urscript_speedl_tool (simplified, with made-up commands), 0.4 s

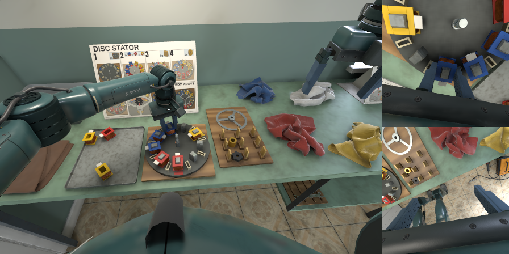R 325 210 317, 0 100 0, 99 0 -14, 110. L -82 457 440, 0 100 0, -91 0 -41, 33. Base. Camera 507, 0 72 69, 100 0 0

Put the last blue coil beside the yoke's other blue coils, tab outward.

right: speedl(in_tool([0.000, 0.000, 0.000, 0.00, 0.00, 0.00]), a=5)
right: rq_move(0)
left: speedl(in_tool([0.002, 0.001, 0.000, 0.00, 0.00, 0.00]), a=5)
left: rq_move(143)
set_base([0.000, 0.000, 0.000])
